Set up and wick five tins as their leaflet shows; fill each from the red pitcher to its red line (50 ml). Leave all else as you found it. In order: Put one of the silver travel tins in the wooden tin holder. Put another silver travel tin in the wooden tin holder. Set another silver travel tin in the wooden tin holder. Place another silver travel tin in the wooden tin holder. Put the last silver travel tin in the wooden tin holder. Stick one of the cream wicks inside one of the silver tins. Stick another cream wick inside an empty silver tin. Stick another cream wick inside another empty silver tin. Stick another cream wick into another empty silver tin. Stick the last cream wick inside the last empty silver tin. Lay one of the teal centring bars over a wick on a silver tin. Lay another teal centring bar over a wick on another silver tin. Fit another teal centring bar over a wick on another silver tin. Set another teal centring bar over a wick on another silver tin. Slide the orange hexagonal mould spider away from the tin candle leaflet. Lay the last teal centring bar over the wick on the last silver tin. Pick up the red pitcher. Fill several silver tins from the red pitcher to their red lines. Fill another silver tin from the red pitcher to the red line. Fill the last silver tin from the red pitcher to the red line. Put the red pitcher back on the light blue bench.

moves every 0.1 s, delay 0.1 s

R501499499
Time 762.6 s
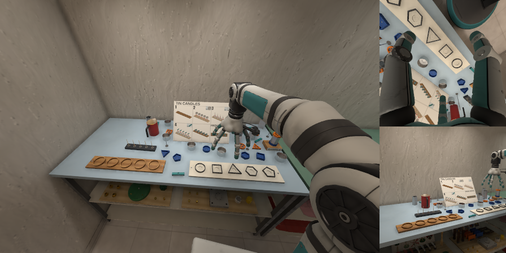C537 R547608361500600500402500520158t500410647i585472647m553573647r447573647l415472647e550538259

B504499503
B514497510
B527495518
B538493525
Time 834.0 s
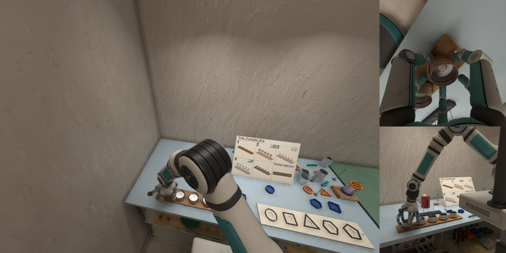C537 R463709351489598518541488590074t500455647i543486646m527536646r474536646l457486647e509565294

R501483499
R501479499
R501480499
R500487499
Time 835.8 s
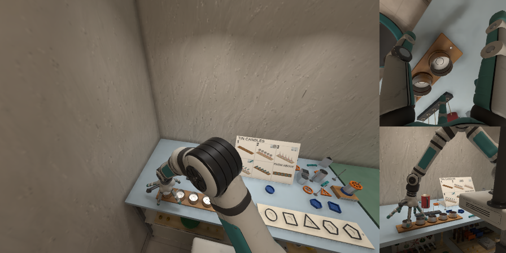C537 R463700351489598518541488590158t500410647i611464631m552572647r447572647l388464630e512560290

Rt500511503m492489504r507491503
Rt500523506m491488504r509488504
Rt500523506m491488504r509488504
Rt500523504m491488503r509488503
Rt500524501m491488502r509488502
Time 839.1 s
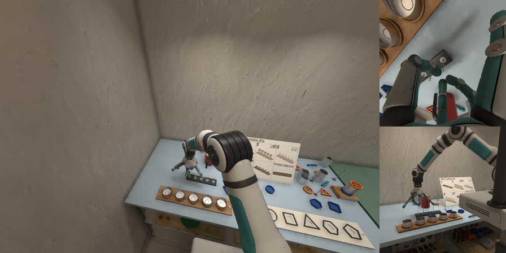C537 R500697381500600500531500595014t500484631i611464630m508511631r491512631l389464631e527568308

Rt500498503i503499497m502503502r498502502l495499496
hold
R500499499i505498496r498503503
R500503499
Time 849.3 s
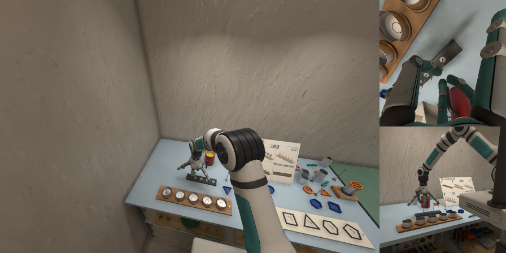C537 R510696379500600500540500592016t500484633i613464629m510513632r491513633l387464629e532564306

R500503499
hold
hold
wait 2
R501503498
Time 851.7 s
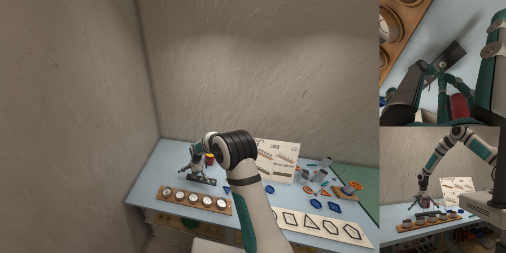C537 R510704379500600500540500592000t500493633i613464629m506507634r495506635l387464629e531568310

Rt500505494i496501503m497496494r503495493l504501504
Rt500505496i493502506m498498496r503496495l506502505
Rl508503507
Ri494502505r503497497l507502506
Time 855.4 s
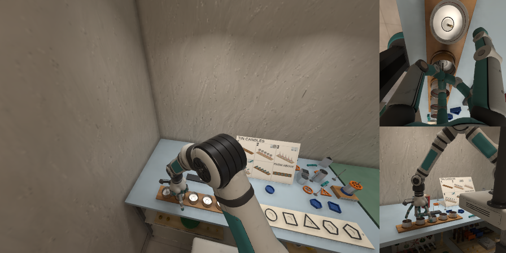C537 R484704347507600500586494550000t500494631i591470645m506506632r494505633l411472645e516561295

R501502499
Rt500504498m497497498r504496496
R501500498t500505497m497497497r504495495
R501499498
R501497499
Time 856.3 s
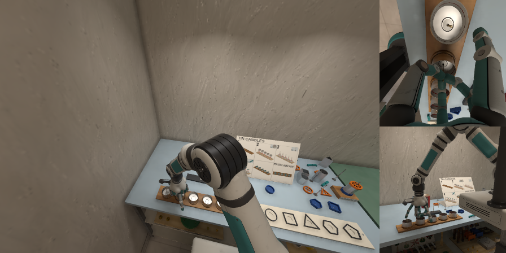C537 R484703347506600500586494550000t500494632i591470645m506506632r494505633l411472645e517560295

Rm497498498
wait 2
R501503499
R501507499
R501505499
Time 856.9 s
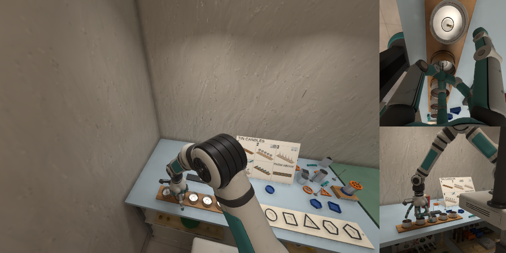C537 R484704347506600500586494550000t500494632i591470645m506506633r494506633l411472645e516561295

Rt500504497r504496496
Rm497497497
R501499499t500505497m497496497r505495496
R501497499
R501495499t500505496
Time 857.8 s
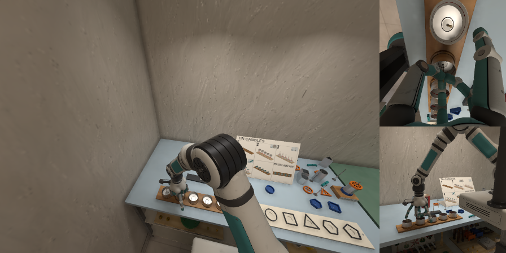C537 R484704347506600500586494550000t500494632i591470645m506506633r494505633l411472645e516561295

Rt500503497
hold
hold
R501503499
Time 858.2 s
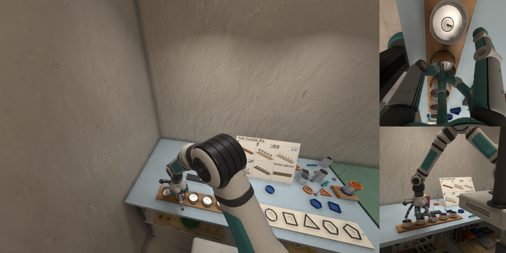C537 R484704347506600500586494550000t500494632i591470645m506506633r494505633l411472645e516561295

R501507499
R501506499
Rt500504498
R501501498r505496496
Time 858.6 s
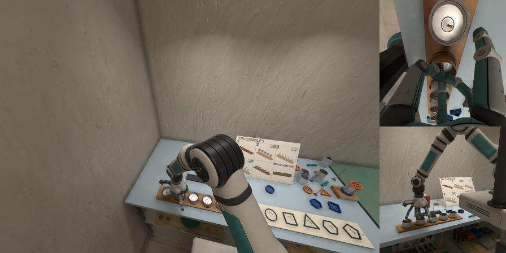C537 R484706347506600500586494550000t500494631i591470645m506506632r494505632l411472645e516562296

R501499498t500505497m496497497
R501497499
R501496499
R501496499t500504497m497497497r505497496
Rt500503498m497498498r504497497
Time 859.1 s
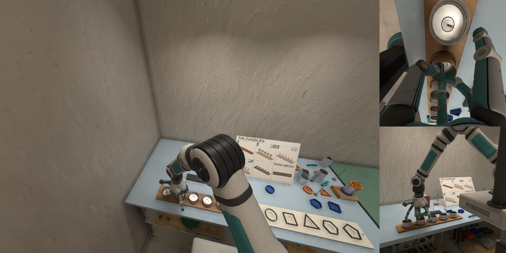C537 R484705347506600500586494550000t500494631i591470645m506506632r494505633l411472645e516561296

hold
hold
hold
R501500499
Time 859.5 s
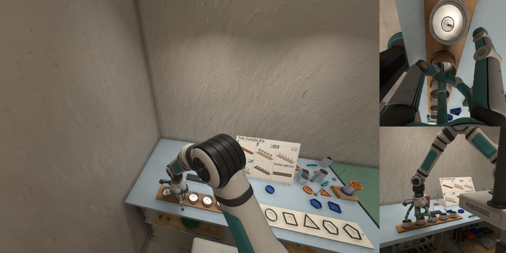C537 R485705347506600500586494550000t500494632i591470645m506506632r494506633l411472645e516561295

R501501499
R500501499
hold
hold
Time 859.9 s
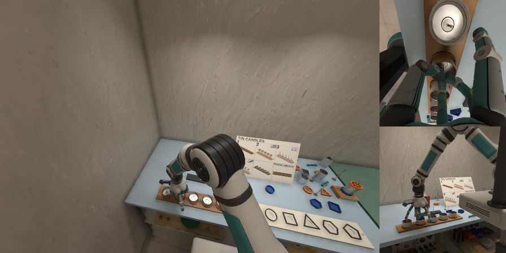C537 R484705347507600500586494550000t500494632i591470645m506506632r494505633l411472645e516561296

hold
Rt500501499m498499499r502499498
Rt500501500m500499500r500499500
Rt500499500m500501500r500501500
Rm501501500r500501500
Rt500499499r500501499
Rt500498500m501501500r499501500
Rt500494500i501500499m503504500r497505500l498499499
Rt500493501i511497493m503505500r497505500l489496494
Ri513496492m501504500r499504500l487495492
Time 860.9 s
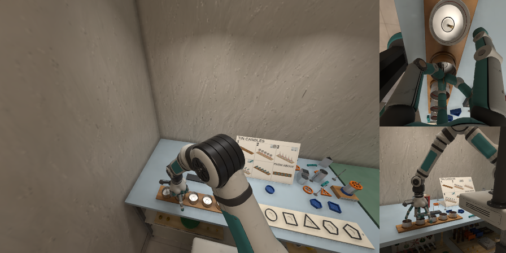C537 R484705347507600500586494550006t500491632i591470645m508509633r492508633l411471645e516562296

Ri515495490m499501500l484495490
Ri512496491m499500500l486496490
Ri508497493l490497492
Ri505498495l494498495
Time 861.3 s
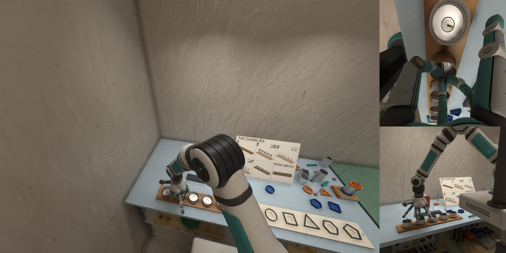C537 R484705347506600500586494550013t500486632i609465633m509512633r491512633l392465633e516562296

hold
hold
R501488499t500498500i503499498m501501500r499501500
R503478500500499501500
R512474507500495501500t500499500i503499497
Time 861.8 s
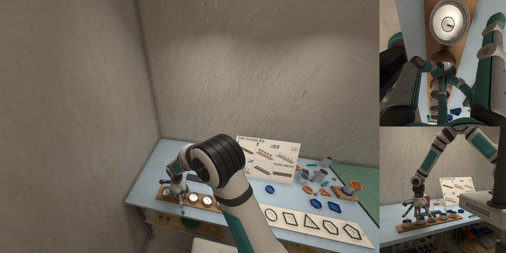C537 R484704346507600500586494550014t500485633i610464632m509512633r491512633l387464629e517560295

R522476516500491501500
R532485525500487501500
R539495531500484502500
R543500534500483502500
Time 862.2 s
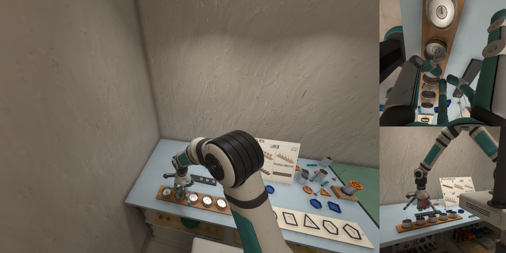C537 R493695354505600501579496561016t500484633i612463629m510513633r491513633l387464629e524556294

R543500534500484501500
R540500531499484501500
R536499527499485501500
R530500523500488501500
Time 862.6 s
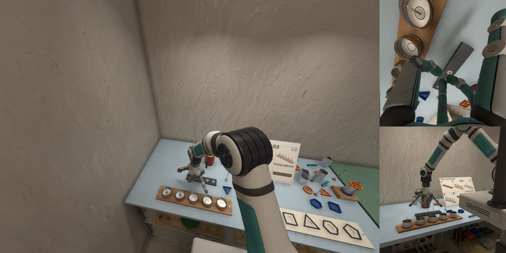C537 R511695368501600500561499579016t500484632i612463629m510513633r491513633l387464629e533559301

R523502517500491501500
R513503509501495500500
R505504503501498500500
R502502500
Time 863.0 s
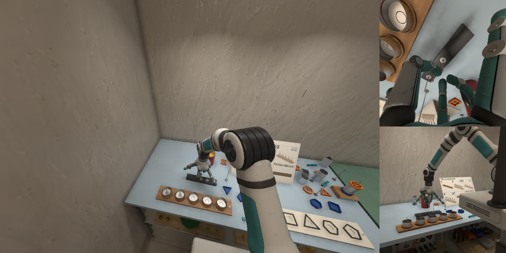C537 R521696376500600500550500587016t500484632i612463629m510513633r491513633l387464629e537562305

hold
hold
hold
hold
R500504498
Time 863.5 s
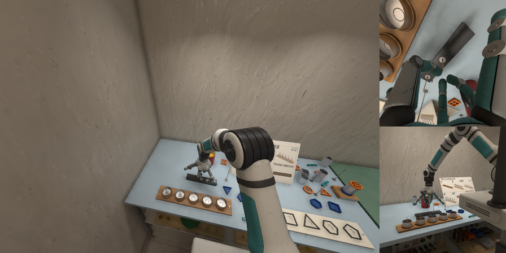C537 R521697376500600500549500587016t500484632i612463629m510513633r491513633l387464629e537562306

R500509498
R500512498
R500513499
R501510499
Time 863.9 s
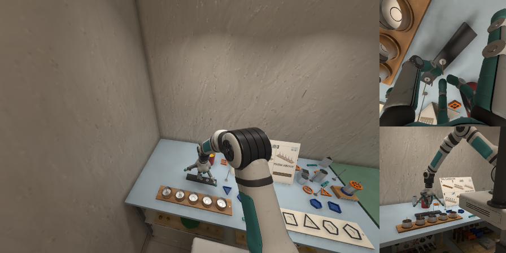C537 R521701376500600500549500587016t500484632i612463629m510513633r491513633l387464629e537564307

R501506499
R501502499
hold
hold
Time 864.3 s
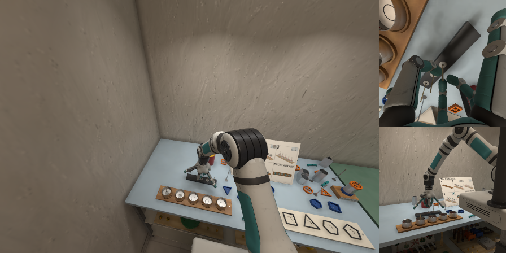C537 R521704376500600500549500587016t500484632i612463629m510513633r491513633l387464629e536566309

Rt500503500m498497500r503497500
Rt500505500m497496500r503496500
Rt500505500m497496500r503495500
Rt500505500m497496499r503495499
Rt500505500m496496499r504495499
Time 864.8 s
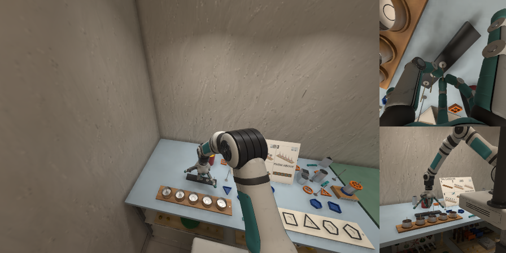C537 R521704376500600500549500587008t500488633i612463629m507510633r493509633l387464629e536566309

Rt500505500m496496500r505495501
Rt500505500m496496501r504497500
Rt500501498m499499498r502499497
Rt500504495i497501503m497497494r503497494l502500502
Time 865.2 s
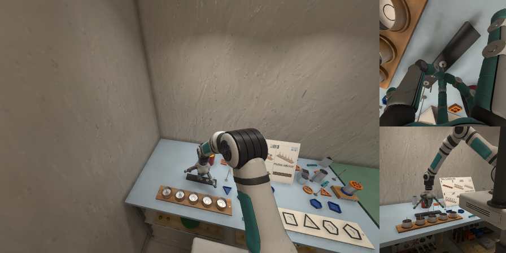C537 R521704376500600500549500587000t500493633i612463629m506507634r495506635l387464629e536566309

Rt500506493i494502505m496495493r505495492l506502505
Rt500506495r505495494l506502506
Ri494502505m495496496l508503507
R501497499i494502505r504496496l506502504
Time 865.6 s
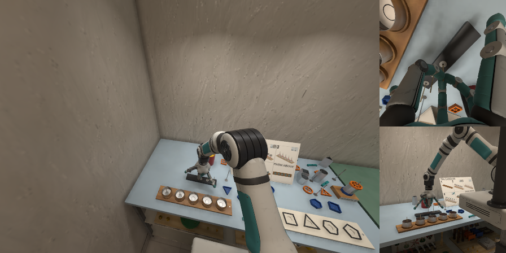C537 R521704376500600500549500587000t500493631i607465634m506506632r495505632l393465635e536566309

R501495499i494502505l505501504
R499492495500502500500i494502504l504501503
R496488488500504500500i495502504r505496496l505502503
R491485479500508500500i496502503l502501501
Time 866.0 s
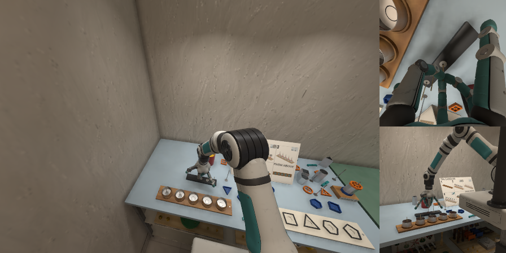C537 R521702376500600500550500586000t500494631i601467639m506506632r495505632l399467639e536564308

R487482469500513500500
R484481461500516500500i501500499l503501502
R482481457500518500500
R482483457499518500500
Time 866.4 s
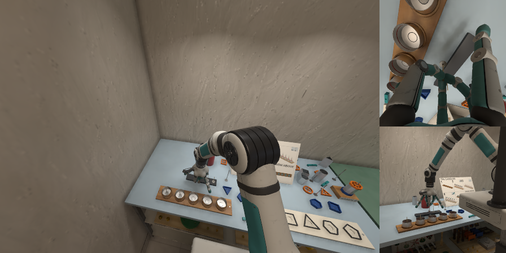C537 R515695363500600501565499576000t500494631i596469643m506506632r495505633l402468641e535556298

R483486459499517500500
R486493465500515500500
R490502474500512501500
R494507484499508501500
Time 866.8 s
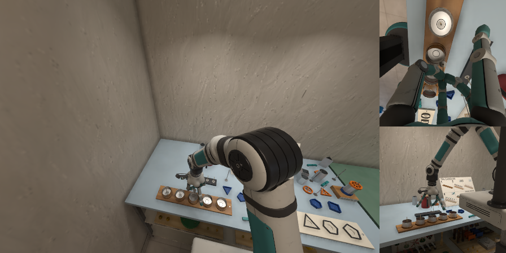C537 R507690347501600501582499557000t500494631i596469643m506506632r495505633l405469643e533549286

R498508493
R500506498500501500500
Rt500505497m494496495r505496495l500500499
hold
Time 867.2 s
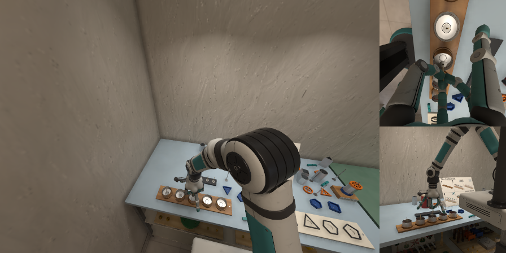C537 R506693342500600500586500551000t500494631i596469643m506506632r495505633l406469643e532549286

Rl501500500
Rl504501502
R501499499
hold
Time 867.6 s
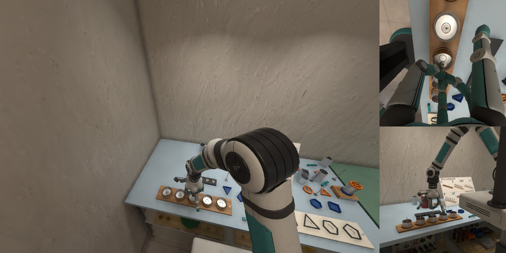C537 R506693342500600500586500551000t500494632i596469643m506506632r495505633l408470644e532549286

hold
R502505498500500499500
R502511498500500498500
R501515499500500498500
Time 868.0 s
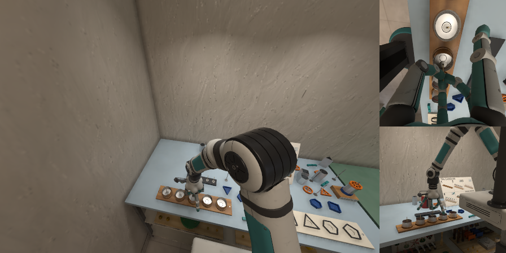C537 R506694342501600500586499551000t500494632i596469643m506506632r495505633l410471645e531550287

R501516499
R501515499
R501512499
R501507499
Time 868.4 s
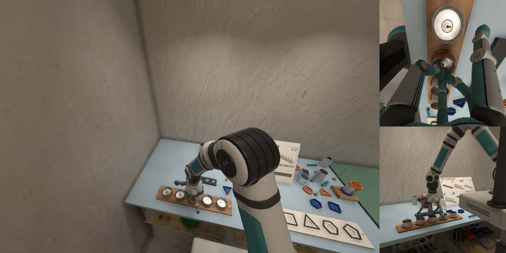C537 R506702342503600500586498551000t500494632i596469643m506506632r495505633l410471645e529553292

R501505498
R501504499
R501503499
R501502499
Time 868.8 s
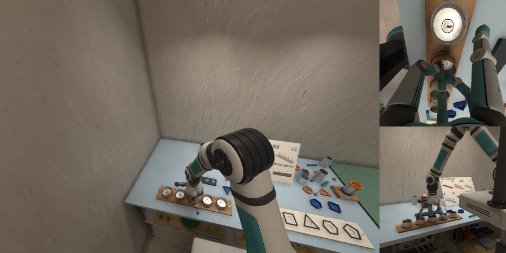C537 R506704342503600500586498551000t500494632i596469643m506506632r495505632l410471645e528555294

hold
R501501499
R501499499t500504497m493497496r506496496l501500500
R501497499
R501496499
R501496498
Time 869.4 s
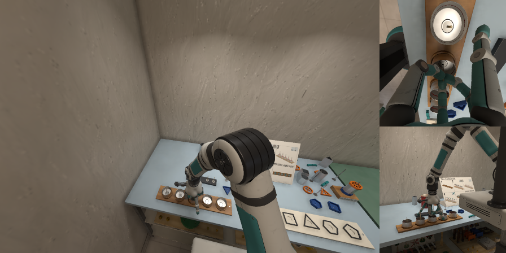C537 R506704342503600500586498551000t500494632i596469643m505506632r495506633l411471645e528555294

hold
hold
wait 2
R500501499m493496494
R500502499
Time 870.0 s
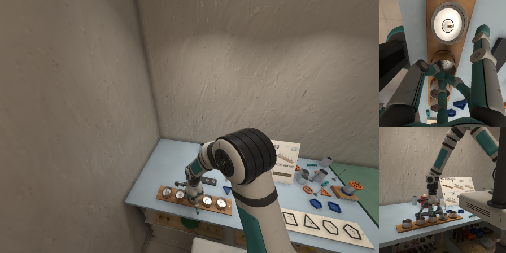C537 R506703342503600500586498551000t500494632i596469643m505506633r495506633l411471645e528554293

R501501499
R501500499
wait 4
R501500499
hold
hold
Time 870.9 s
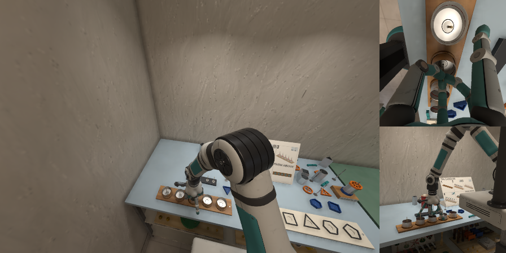C537 R506704342503600500586498551000t500494632i596469643m505506632r495505633l411471645e528555294

Rt500503498i503499498m495497496r505497496
Rt500501500i501500499m498499499r502499499
Rt500499500i501500500m500501500r500501500
hold
Ri502499499m501501500r499501500
Rt500499500m501501500
R501500499t500496500i502499499m502503500r498503500l497499499
Rt500493500i506498495m504505500r496505500l490497495
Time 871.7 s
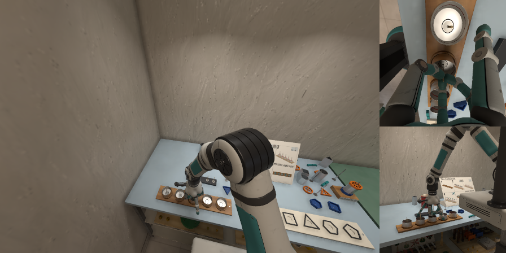C537 R506704342503600500586498551002t500492632i596469642m506508632r494507633l411471645e528555294

Ri506498496m502504500r497504500l485495491
Ri511496492r499503500l487496492
Ri510497492l488496491
Ri505498495l491497492
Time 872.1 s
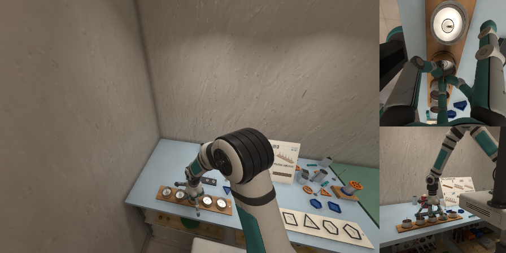C537 R506705342503600500586498551013t500486632i602467639m509512632r491511633l400467639e528555294

Ri504499497l493498494
Rt500500501i504499496
hold
R501497499t500499500m501501500r499501500
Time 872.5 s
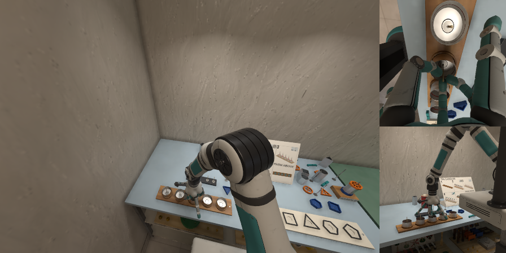C537 R506705342503600500586498551014t500485632i606466635m509512632r492512633l388464630e528555294

R501489499t500499500i503499497
R503481500500498500500
R513477509500493500500
R525478519500488501500
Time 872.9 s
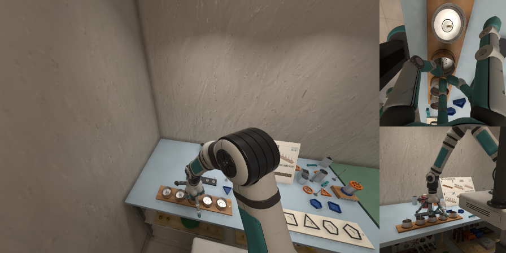C537 R506702342503600500586498551016t500484633i606466635m509513632r491512633l387463629e529553291

R534486526500486501500
R538494530500485501500
R540499532500484500500
R540500531500484500500
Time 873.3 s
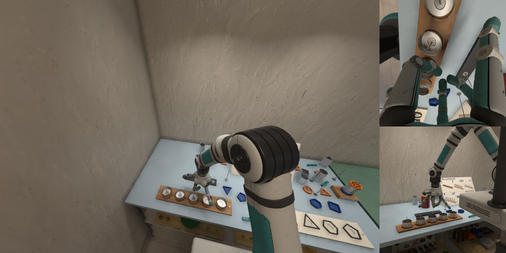C537 R520694353501600500574499568016t500484633i606466636m510513632r491513633l387463629e537552293

R538501529500486500500
R535501526500487500500
R528502521501489500500
R521503516501491500500
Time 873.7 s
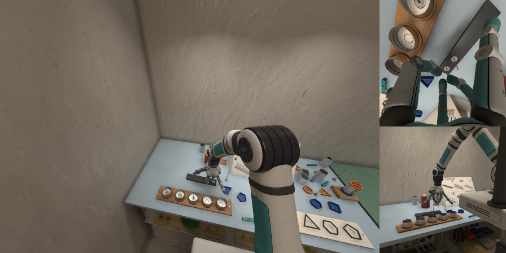C537 R536695366500600500557500582016t500484633i605466636m510513632r491513633l387463629e544556299

R513503509500495500500
R506504503
R502502500
hold
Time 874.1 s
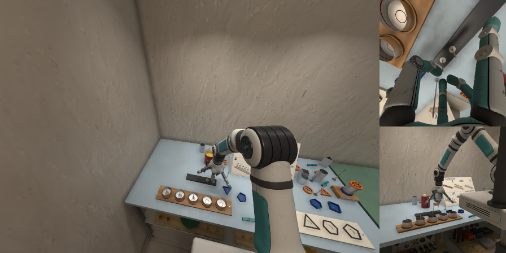C537 R542697371500600500550501587016t500484633i605466636m510513632r491513633l387463629e547558303

hold
hold
hold
R500504499
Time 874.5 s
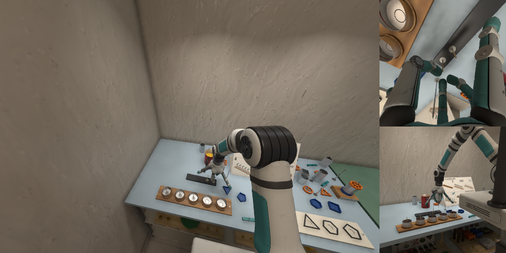C537 R542697371500600500550500587016t500484633i605466636m510513632r491513633l387463629e547558303

R500508499
R501512498
R501512498
R501510499
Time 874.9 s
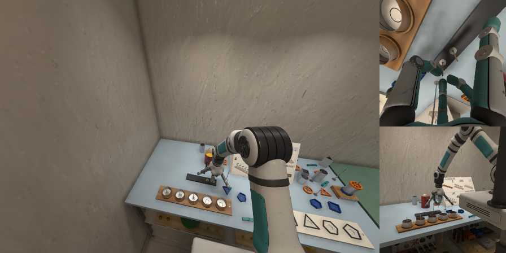C537 R542702371500600500550500587016t500484633i605466636m510513632r491513633l387463629e547560305

R500506499
hold
R501500499
R501499499
hold
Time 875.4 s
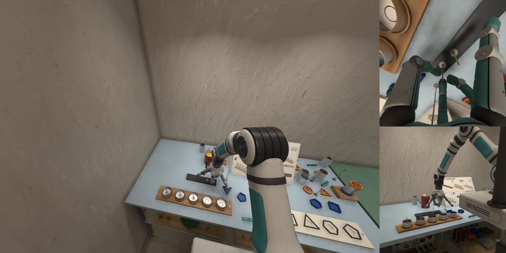C537 R542704371500600500550500587016t500484633i605466636m510513632r491513633l387463629e547562307

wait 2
Rt500504500i507497493m498497500r502497500
Rt500505500m497496500r503496500
Rt500505500m497496500r503496500
Rt500505500m497496500r503495500
Rt500505500m497496500r503495500
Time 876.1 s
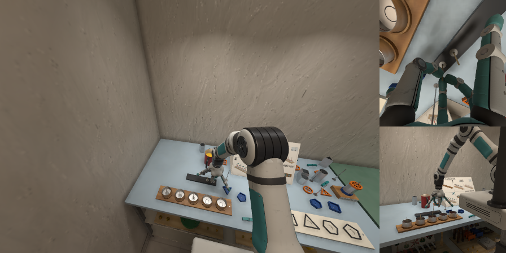C537 R542704371500600500550500587007t500489633i608465634m507509633r493509633l387463629e547562307

Rt500505500m496496500r504495501
Rt500502500m495495501r504497500
Rt500502498i504499496m498499498r503498497
R501498499t500504495i502500498m497497495r504496494l502501502
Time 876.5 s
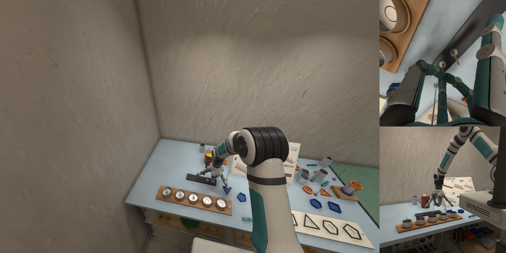C537 R542704371500600500550500587000t500493634i608465633m505506635r495506636l387463629e547562307

R501496499t500505494i498501501r504496493l506502506
R501492495500501500500t500504496i496501503r503496495l507502506
R503488487500504500500i496501503l508502506
R505485476501508500500i498501501r503496497l506502505
